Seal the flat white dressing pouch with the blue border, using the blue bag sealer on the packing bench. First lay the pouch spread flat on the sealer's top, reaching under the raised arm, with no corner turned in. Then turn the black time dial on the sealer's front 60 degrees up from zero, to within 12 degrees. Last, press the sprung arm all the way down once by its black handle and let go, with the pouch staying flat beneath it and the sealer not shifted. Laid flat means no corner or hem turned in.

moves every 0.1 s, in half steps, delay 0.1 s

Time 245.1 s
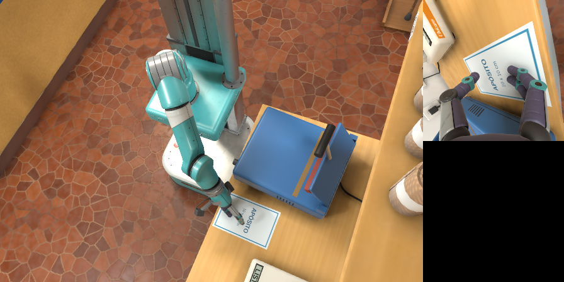C565 R481771306539580455447559561045t500470622i510529623m490529623e446685381

R469502511m500502500
R487502506
R496502503
Ri500503500m500503500
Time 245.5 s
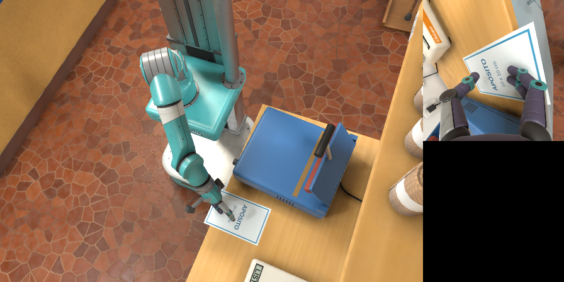C565 R476771308539581456446559560045t500470622i510529623m490528623e443683383

hold
R500500500
R498494500m500504500
R496488501498496500500i500503500
R487480506490480503500i500501500m500501500
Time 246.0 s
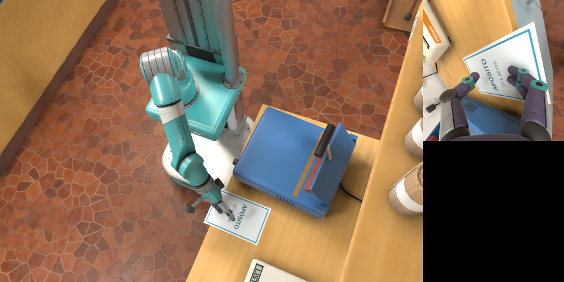C565 R476770308539581456446559560047t500470622i510531623m490531623e442683383

R476476514481464509500i500499500m500499500
R470480519477454509500m500498500
R470490519475452510500
R472496516477454511500
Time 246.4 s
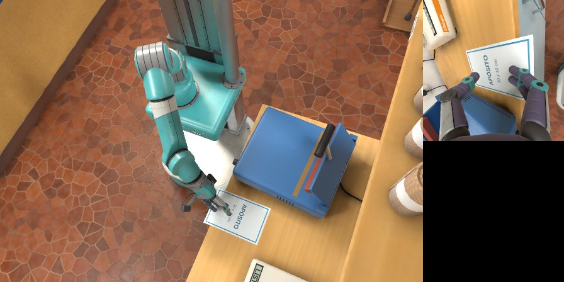C565 R471766311546578457430562537047t500470622i510531623m490531623e438680386

R470496519473452512500
R465498521464438514500
R459504522452422517500
R458512518442416519500
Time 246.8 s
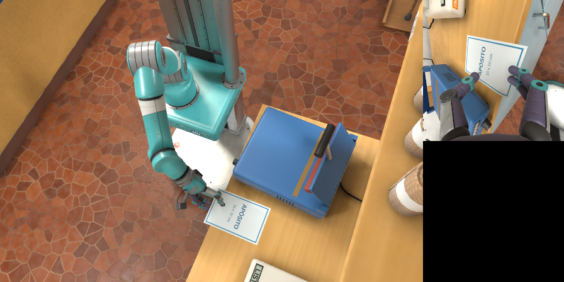C565 R465766315555573460419558493046t500470622i510530623m490530623e432680386

R464516514438414517500
R468520513436414516500
R469520511433414514500
R475520510431420512500
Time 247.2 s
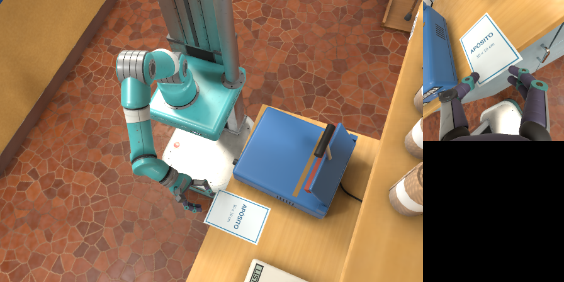C565 R458769319570564468438530427046t500470622i510530623m490530623e425685380

R481522507429424511500
R488524504424426507500
R494524499420426506500
R498522498418428504500
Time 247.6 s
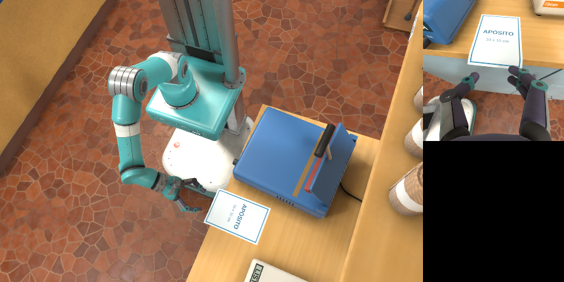C565 R454772320579556476479489403046t500470622i510530623m490530623e420690375

R500522498418430506500
R506520497416436508500
R511516494414442509500
R519510491418448508500
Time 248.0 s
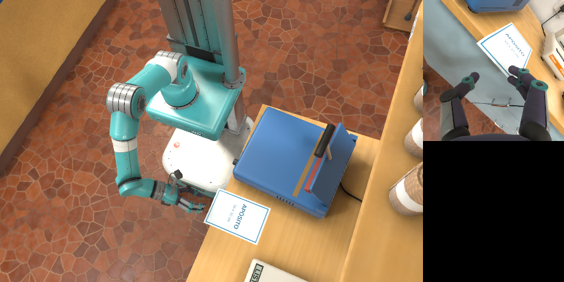C565 R455777320586549487525437426046t500470622i510530623m490530623e417698368

R525506490428458509500
R528498488451472507500
R528494488474486504500
R522492487
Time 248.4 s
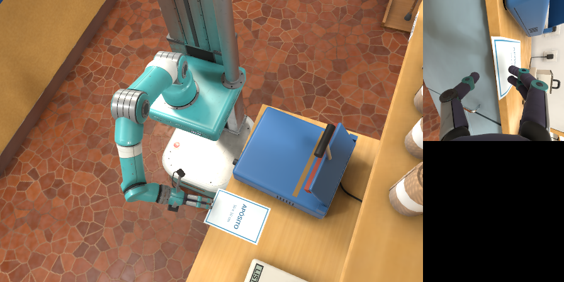C565 R459778318587548489545414475046t500470622i510530623m490530623e420701366

R515494492t500504500i500496500m500496500
R507496495500500500500t500505500i500495500m500495500
Ri500495500m500495500
Rt500505500i500495500m500495500
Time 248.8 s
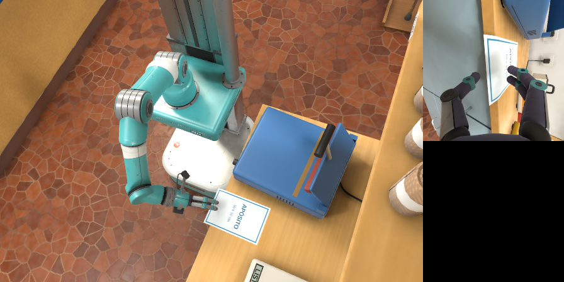C565 R463777316587548489546414479040t500473622i510527623m490527623e422701366

Rt500504500i500495500m500495500
Rt500504500i500495500m500495500
Rt500504500i500495500m500495500
Rt500504500i500495500m500495500
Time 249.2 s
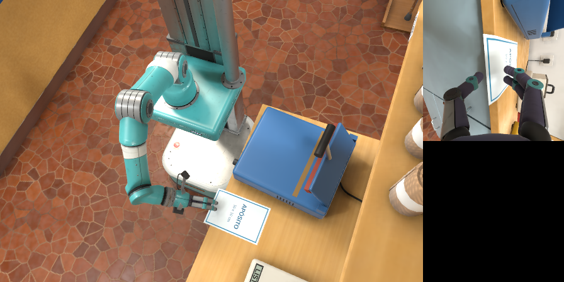C565 R463777316587548489546413479030t500477622i510522623m490522623e422701366

Rt500504500i500495500m500495500
Rt500504500i500495500m500495500
Rt500504500i500495500m500495500
Rt500504500i500495500m500495500
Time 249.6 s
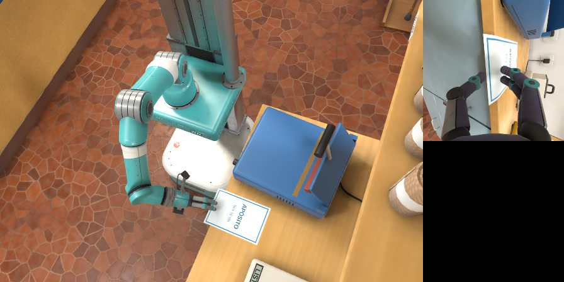C565 R463777316587548489546413479020t500482622i510516623m490516623e422701366

Rt500504500i500495500m500495500
Rt500504500i500495500m500495500
Rt500504500i500495500m500495500
Rt500504500i500495500m500495500
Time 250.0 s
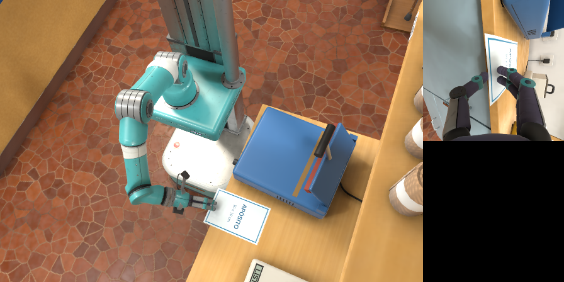C565 R463777316587548489546413479010t500487622i510511623m490511623e422701366

Rt500504500i500495500m500495500
Rt500504500i500495500m500495500
Rt500504500i500495500m500495500
Rt500504501
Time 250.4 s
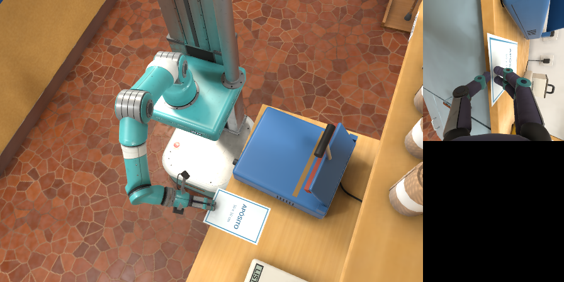C565 R463777316587548489546413479000t500491622i510506623m490505623e422701366

Rt500504501i500494500m500494500
Rt500505500
Rt500506499
Rt500504498i500497498
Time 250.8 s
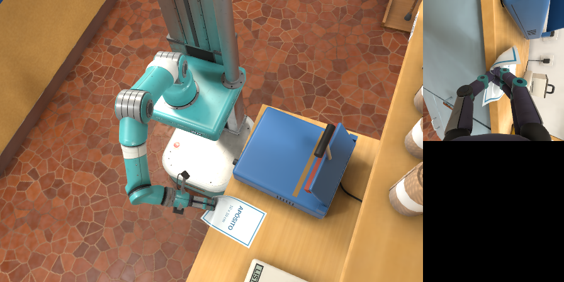C565 R463777316587548489546413479000t500493624i510503625m490502624e422701366

R500498500t500505498i500496498m500496498
R502490500503500508500
R502480500506500515500
R506466499512500527500
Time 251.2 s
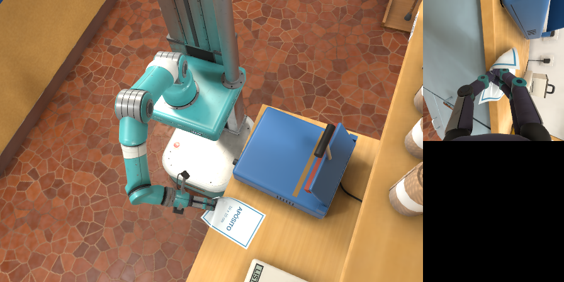C565 R463775316585551490548415478000t500494623i510503624m490502624e423698367

R510456497515500534500
R511460494513500530500
R511472494509500523500
R506486497
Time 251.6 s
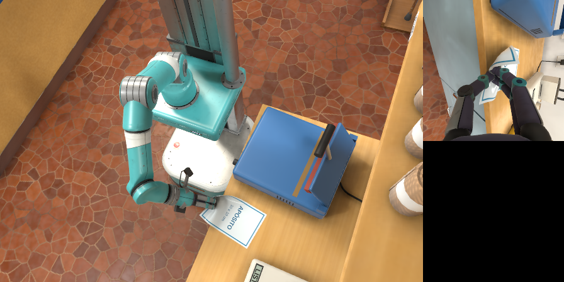C565 R464768315573568495564429471000t500494623i510503624m490502624e429692372

R502494500
R500498500500500500500
hold
hold
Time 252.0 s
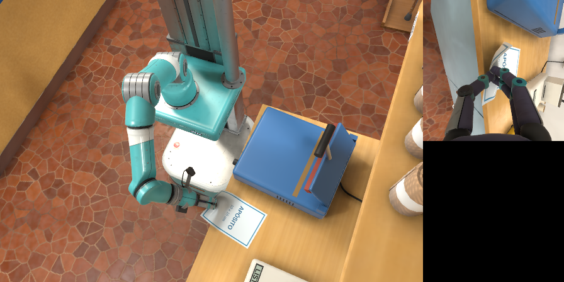C565 R465767315571571496567432470000t500494623i510503624m490502624e429691372

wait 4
R510496497500500502500
R521488491
R540478482503500504500
R553470476503500506500
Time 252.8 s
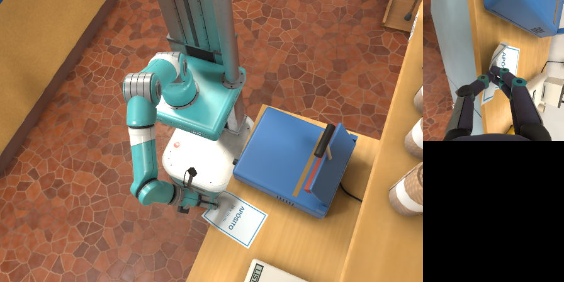C565 R468765314570571497567433470000t500494623i510503624m490502624e431692372

R565464472503500508500
R569462472503502508500
R567462474503506508500
R560464479505512507500
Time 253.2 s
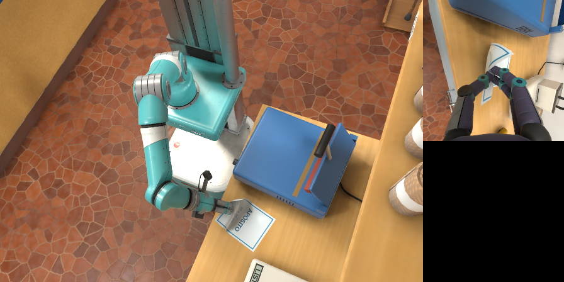C565 R481758308566575498571437468000t500494623i510503624m490502624e439693371

R549468491505528507500
R539474502505542507500
R532474511503554506500
R526476514503560504500
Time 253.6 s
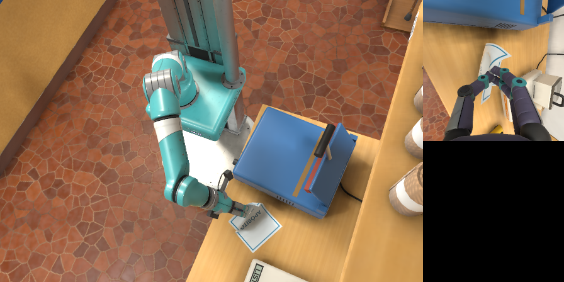C565 R490752306560579487565443450000t500494623i510503624m490502624e444688377

R526478512502562502500
R526478510502562500500
R526482508500564502500
R523486507500562502500
